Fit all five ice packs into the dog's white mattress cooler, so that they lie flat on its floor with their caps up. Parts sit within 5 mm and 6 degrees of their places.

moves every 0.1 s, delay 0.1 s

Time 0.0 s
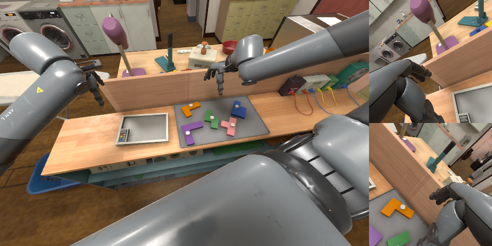C556 R534595371500600500457500590096t517487622i529606624m506607625r482607621e594499290 L416584342500600500543500410096t517513622i529394623m506393625r482393621e385570245

hold
R500503500 L500502500
R500509500e500509500 L500509500e500509500
R500517500e499517499 L500518500e500518500
R500523500e501524500 L500524500e500523499
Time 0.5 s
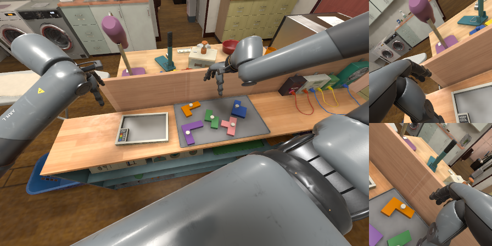C556 R534596371500600500457500590096t517487622i529606624m506607625r482607621e594499290 L416585342501600500543500410096t517513622i529394623m506393625r482393621e385569245

R499526500e504526502 L500525500e500523499
R500525500e503525502 L500524500e500523499
R501521500e501521500 L500521500e500521500
R500515500e496515497 L500516500e500518501
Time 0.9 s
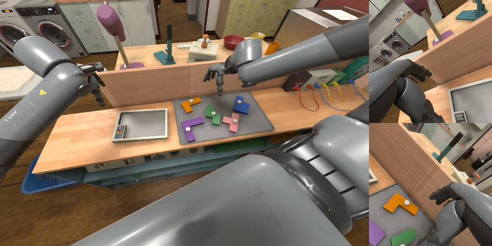C556 R534597371500600500457500590096t517487622i529606623m506607625r482607621e595500291 L416586342501600500543500410096t517513622i529394623m506393625r482393621e385570245

Re494506496 Le500512502
R499501499 L499501499
hold
hold
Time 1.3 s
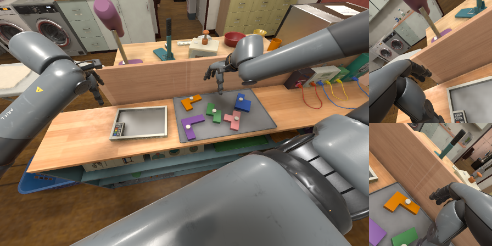C556 R534595371500600500457500590096t517487622i529606623m506607625r482607621e594499290 L416584342501600500543500410096t517513622i529394623m506393625r482393621e386571245

hold
hold
hold
R500500500r501485501
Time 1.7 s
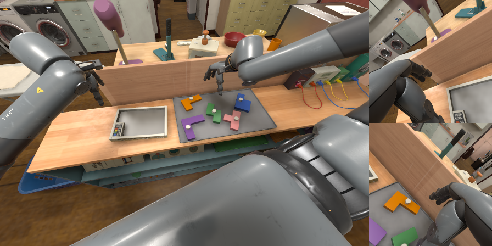C556 R534596371500600500457500590096t517487622i529606623m506607625r482607621e594499290 L416584342500600500543500410096t517513622i529394623m506393625r482393621e385571245

Rr504457493
Rr505439466
Rr503452449
hold
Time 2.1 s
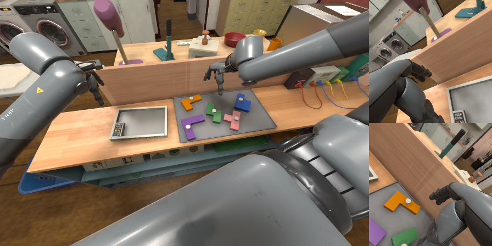C556 R534596371500600500457500590096t517487622i529606623m506607625r487550601e594499290 L416584342500600500543500410096t517513622i529394623m506393625r482393621e385571245

L500500500
Rr500499494
Rt500501501i500499501m500498500r500501495
R498501503500497500500t500507502i499493501m500493500 L498494497500502500500
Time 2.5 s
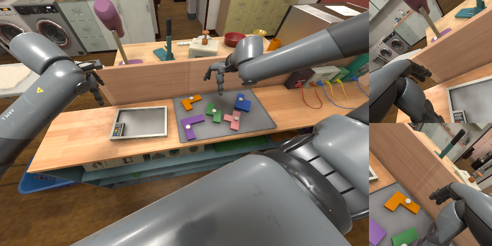C556 R534596371500600500457500590096t517487622i529606624m506607625r487539570e594499290 L416584342501600500543500410096t517513622i529394623m506393625r482393621e385571245

R495503508500493500500t500511502i499489501m500488500e500506509 L495487494500505500500
R490506514500489500500t500510501i499486500m500488500e506517517 L489479489500508500500
R487509519500485500500t500511500i499488500m500488500e504522523 L485470484500511500500
R486512521500483500500t500510500i499488500m500488500e497519525 L484465482500513500500
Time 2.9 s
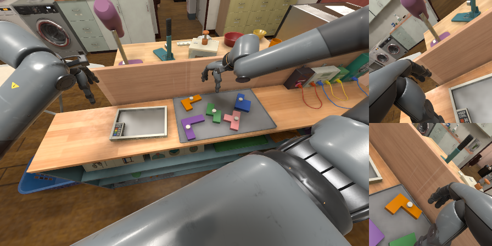C556 R531598375500600500445500584078t517498624i528591625m506594625r487540567e594503294 L412577338500600500535500406096t517513622i529394623m506393625r482393621e383568243

R485515520501483500500t500511500i499487500m500488500 L484465482500514500500
R482519518501483500500t500512500i499488500m500488500 L483465482500514500500
R478526516501482500500t500511500i499489500m500488500e478517530 L482463481500514500500
R478530510501483500500t500510500i500495500m500493500e480520527 L483464482500513500500
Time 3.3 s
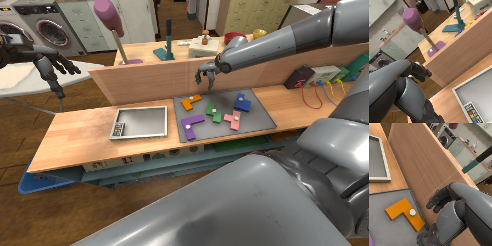C556 R524605383501600500426501567049t517512624i526576625m506579625r487540567e589510306 L405561330500600500514500401096t517513622i529394623m506393625r482393621e379562235

R480530502500485500500t500509500i500496500m500495500e485520521 L486470485499511500500
R482529496500487500500t500502499i500497499m500497499e481513518 L488475487499509500500
R482530487500486501500t501513497i499491498m500491497r500500498e473503515 L490478489500508500500
R481530473501483500500t500500499i500501500m500499500r500500501e471499513 L491482491500507500500
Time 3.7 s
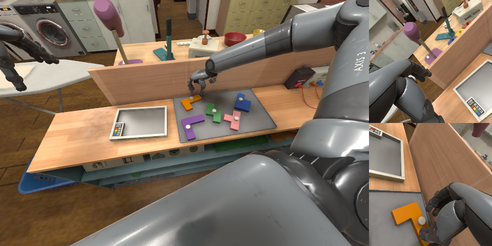C556 R515619383501600500412501548034t517521623i526570624m506571624r487540567e581517316 L399548323500600500498500400096t517513622i529394623m506393625r482393621e377557232

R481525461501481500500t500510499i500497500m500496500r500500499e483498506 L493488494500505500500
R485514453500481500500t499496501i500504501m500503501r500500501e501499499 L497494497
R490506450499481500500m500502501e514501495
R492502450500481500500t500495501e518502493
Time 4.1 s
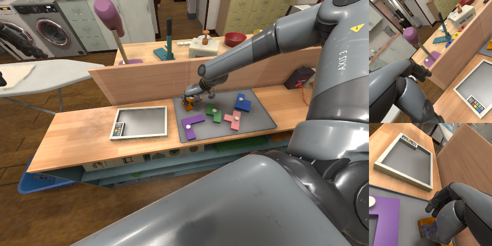C556 R508628366500600501402500522026t517526623i526569624m506569624r487540566e574517319 L397544321500600500491500400096t517513622i529394623m506393625r482393621e378555231

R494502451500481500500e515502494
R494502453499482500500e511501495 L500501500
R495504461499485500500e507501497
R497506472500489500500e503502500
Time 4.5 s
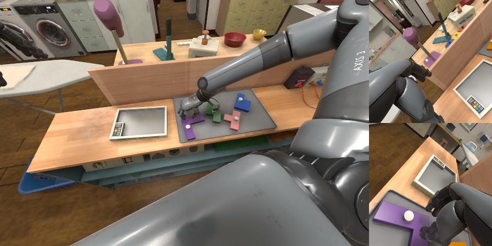C556 R505629345501600501400501494032t517523623i526571624m506571625r487540567e580517316 L397544321500600500492500400096t517513622i529394623m506393625r482393621e377555232

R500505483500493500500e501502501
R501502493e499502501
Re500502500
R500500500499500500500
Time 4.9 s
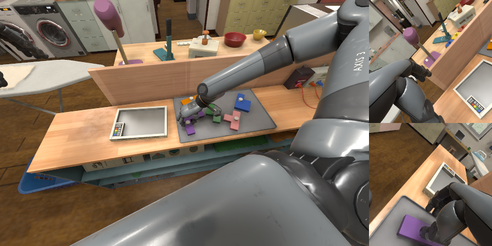C556 R505631339500600501401501485032t517523623i526571624m506571625r487540567e580517316 L397544321500600500492500400096t517513622i529394623m506393625r482393621e377555231

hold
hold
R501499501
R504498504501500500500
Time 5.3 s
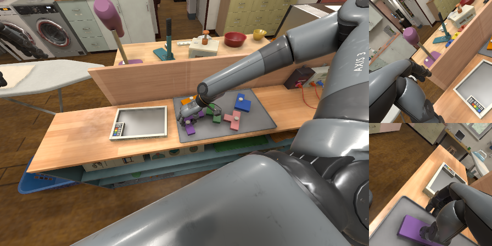C556 R505630339500600500401501485032t517523623i526571624m506571625r487540567e581518316 L397544321500600500492500400096t517513622i529394623m506393625r482393621e377555232

R509495509502501499500
R516492514503502498500
R524489519503503498500
R530486521504504498500
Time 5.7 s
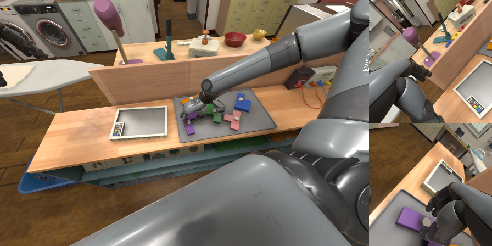C556 R510628344502600504401503487032t517523623i526571624m506571625r487540567e584517314 L397544321500600500492500400096t517513622i529394623m506393625r482393621e377555232

R534484522504506497500
R536484521504506497500
R536486519503506498500
R535489515502506498500
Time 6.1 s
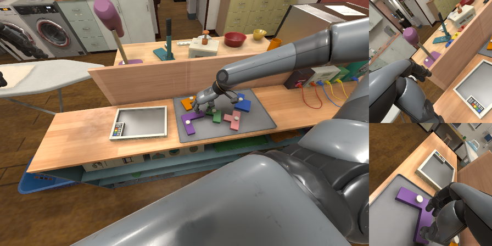C556 R525621354506599509400506496032t517523623i526571624m506571625r487540567e595517306 L397544321500600500492500400096t517513622i529394623m506393625r482393621e377555232

R531494511501506499500e527520479
R524499506500506500500
R514504502498504501500e522534486
R504509498497502502500e516539492
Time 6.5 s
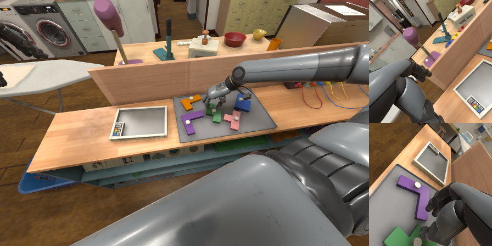C556 R538619358507599509400506505032t517523623i526571624m506571625r487540567e609527296 L397544321500600500492500400096t517513622i529394623m506393625r482393621e377555232

R492511496497500502500e512543495
R482513493496499502500e506546500
R473513492497497503500e499545505 Le500500501
R467512491497495503500e494544509
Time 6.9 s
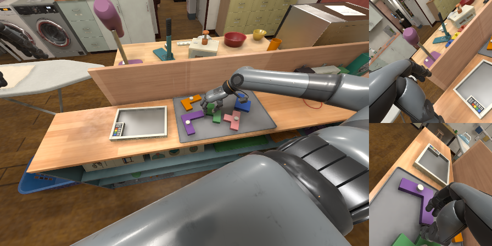C556 R533624355503600503400503504032t517523623i526571624m506571625r487540567e614546294 L397544321500600500492500400096t517513622i529394623m506393625r482393621e377555232

R463509489497493502500e490539512
R461506489498493501500e486533515
R463504489500493501500e485530513
R466502490500493501500
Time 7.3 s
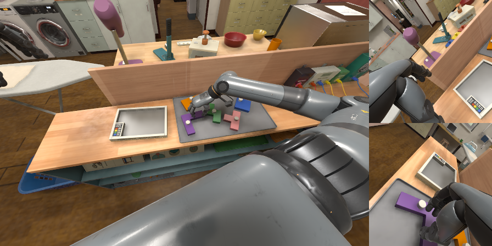C556 R516628350501600500400501494032t517523623i526571624m506571625r487540567e610564299 L397544321500600500492500400096t517513622i529394623m506393625r482393621e377555231

R472501491500494501500
R479500493500496500500
R487500495500497500500
R494499498
